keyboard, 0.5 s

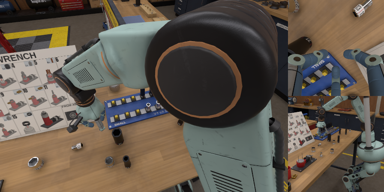R -188 499 284, 1 100 0, -64 1 77, 35, tips 0 -26 147, 22 13 146, -22 12 146. Base. Camera 565, 0 75 66, 100 0 0

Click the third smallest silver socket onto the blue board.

> a16 f3 s11 e20 z2
